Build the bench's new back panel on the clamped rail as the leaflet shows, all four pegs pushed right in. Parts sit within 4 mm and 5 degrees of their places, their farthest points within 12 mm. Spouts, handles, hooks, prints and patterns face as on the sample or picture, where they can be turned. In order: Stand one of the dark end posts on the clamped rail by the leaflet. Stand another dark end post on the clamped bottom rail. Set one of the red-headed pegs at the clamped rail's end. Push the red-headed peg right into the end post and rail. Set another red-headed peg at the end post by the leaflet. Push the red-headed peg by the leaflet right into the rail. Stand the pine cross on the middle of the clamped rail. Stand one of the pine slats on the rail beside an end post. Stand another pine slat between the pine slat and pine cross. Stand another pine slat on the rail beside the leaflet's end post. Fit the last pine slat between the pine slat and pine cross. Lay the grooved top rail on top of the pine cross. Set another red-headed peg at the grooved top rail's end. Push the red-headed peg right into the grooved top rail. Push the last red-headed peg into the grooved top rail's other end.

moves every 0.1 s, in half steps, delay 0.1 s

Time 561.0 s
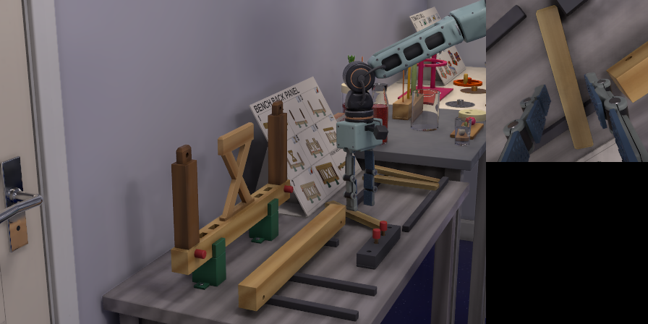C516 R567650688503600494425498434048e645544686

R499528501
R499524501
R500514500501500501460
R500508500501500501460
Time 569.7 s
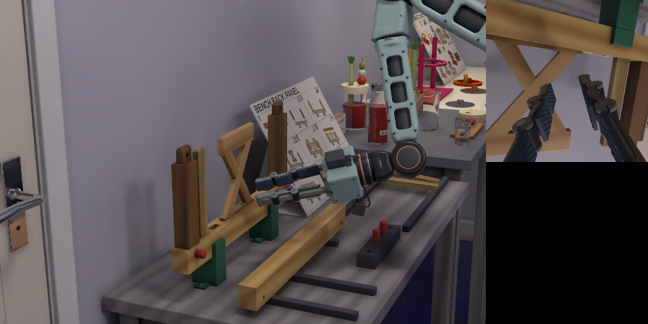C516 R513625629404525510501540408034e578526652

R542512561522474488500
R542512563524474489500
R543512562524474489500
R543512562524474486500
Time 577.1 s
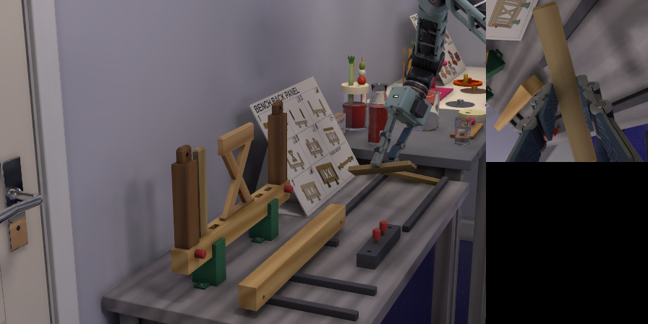C516 R583635712454578458572561533027e607527673

R452488423472522510500
R449488420472524510500
R446488417472524510500
R443490412472524510500
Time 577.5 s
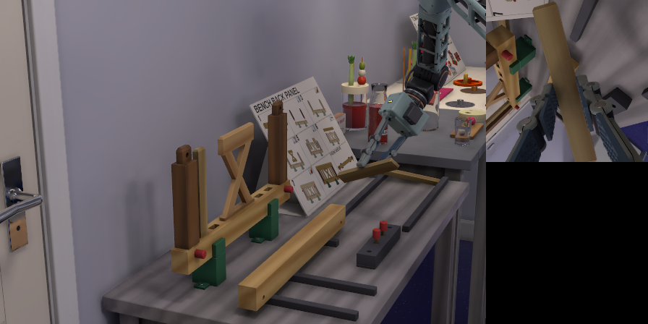C516 R573632696441565452571570507027e606523670

R441492413473524508500
R440492412473524508500
R440490412473524508500
R443490412473524508500
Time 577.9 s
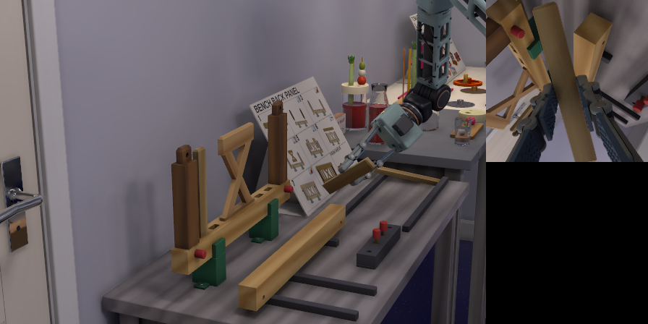C516 R559630676427550453564574479027e604519667

R443490412473524508500
R440490415473526508500
R442490419476526508500
R442488424476526508500
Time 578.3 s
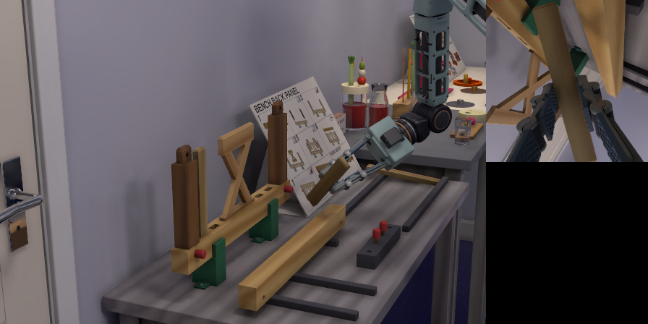C516 R546628657416537460553570453027e601518665

R442486430475526507500
R444486437475526507500
R444484443476526508500
R446482450476528508500
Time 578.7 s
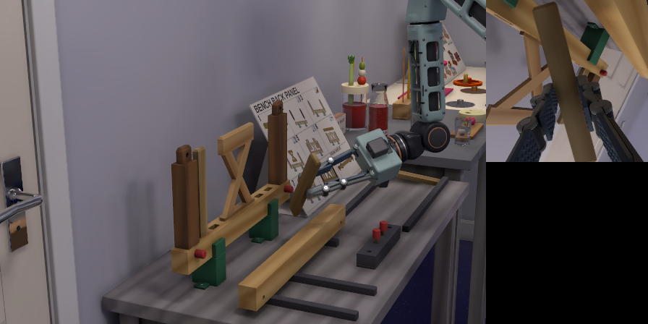C516 R534626641408526472538562431027e597520664

R447482457476528505500
R446480464476528505500
R446478470476528505500
R448478474476528505500
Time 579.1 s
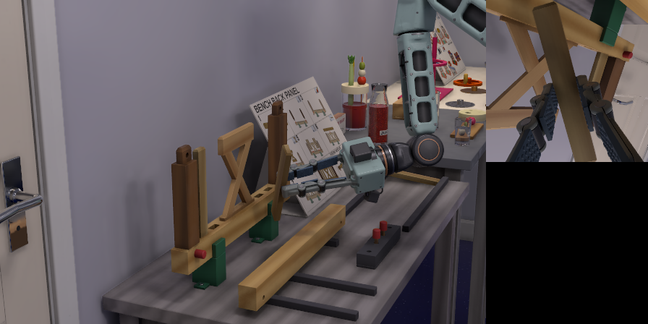C516 R522622631402517488519549415027e591525663

R449478475477530504500
R450476478477530504500
R450476478477528504500
R448478479477530504500
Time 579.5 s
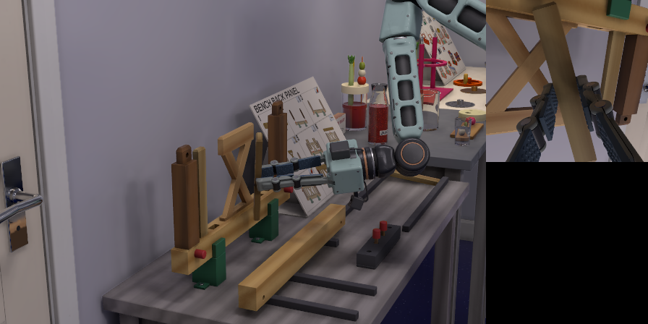C516 R510617625401514507498534406027e584529659

R450478478477530504500
R451478479477528504500
R453480481477528504500
R455488480480526504500
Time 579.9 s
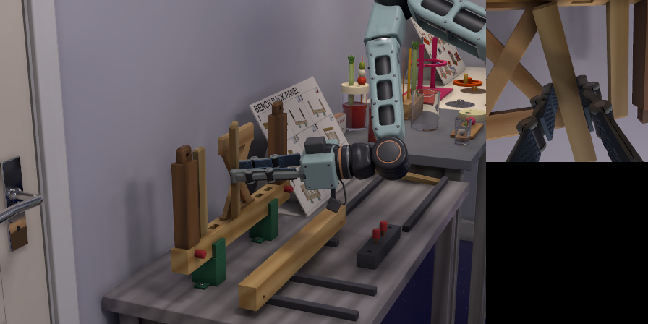C516 R499612621405514527476517404027e576532654

R461494480483522503500
R470502486486516503500
R478506491490512502500
R487508493493508502500
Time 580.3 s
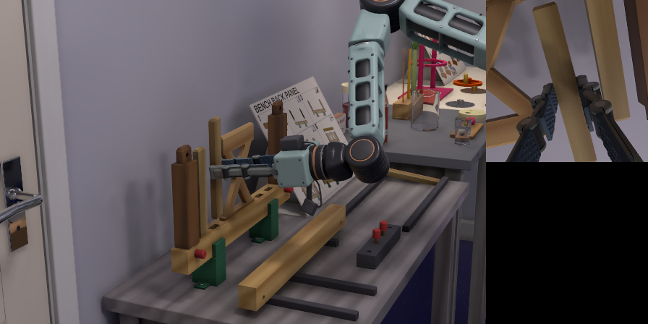C516 R491610617410516541459503409027e570538649

R494506497
hold
R500502500
hold
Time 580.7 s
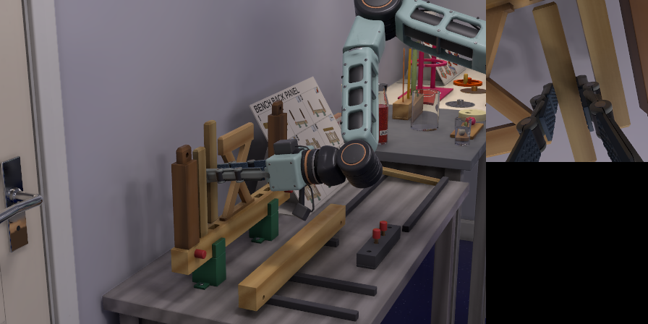C516 R489611616412517543456500410027e568541648

hold
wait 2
R501506499
R504510498499500499500
R503510500
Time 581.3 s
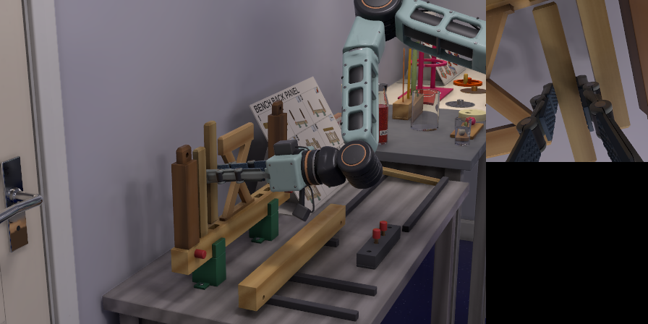C516 R489612616412517543456500410027e567541648

R501510499
R500512500
R500512500
R500510500
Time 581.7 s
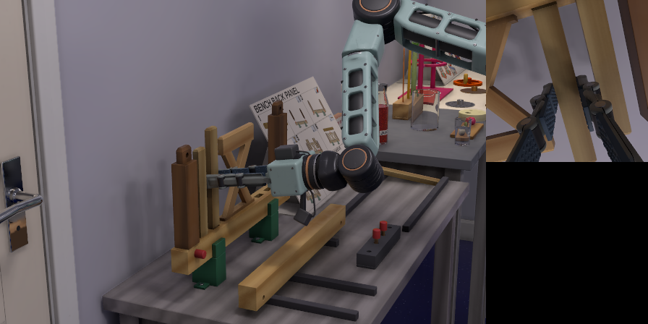C516 R489614616412518543456500410027e567543648

R500512500
R500512500
R500512500
R500510500
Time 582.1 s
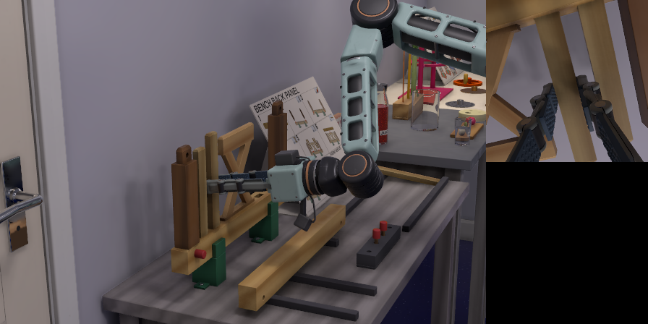C516 R489617616412518543456500410027e566544647

R500510500e499514504
R500510500
R500512500
R500510500
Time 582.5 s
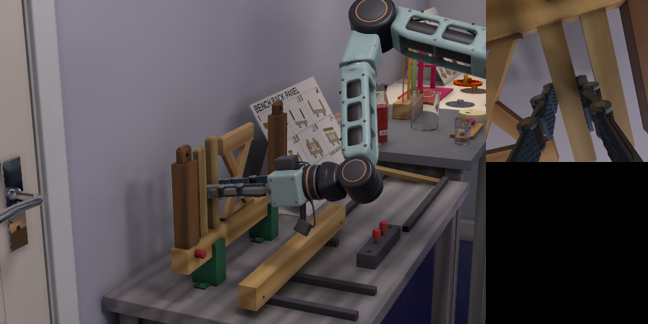C516 R489619616412518543456500410027e565547648

R500508500500500500510
R500504500500500500507
hold
hold
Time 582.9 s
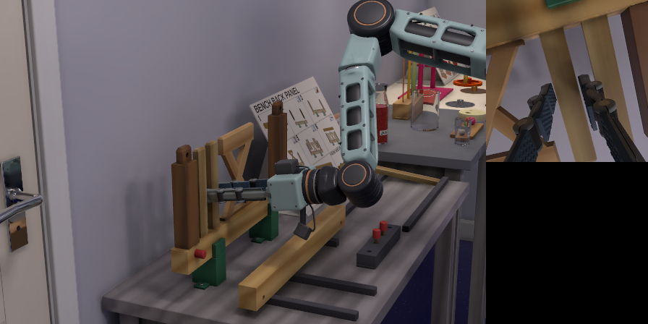C516 R489621616412518543456500410034e565548647

hold
hold
hold
hold
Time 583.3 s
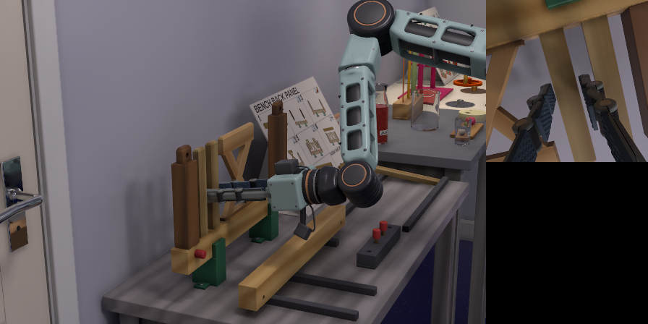C516 R489621616412518543456500410034e565548647

hold
hold
hold
hold
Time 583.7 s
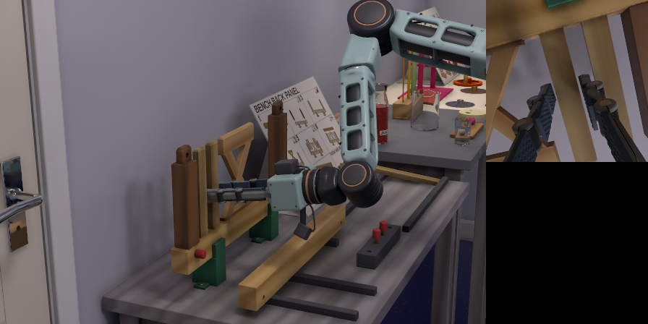C516 R489621616412518543456500410034e565548647

hold
hold
hold
hold
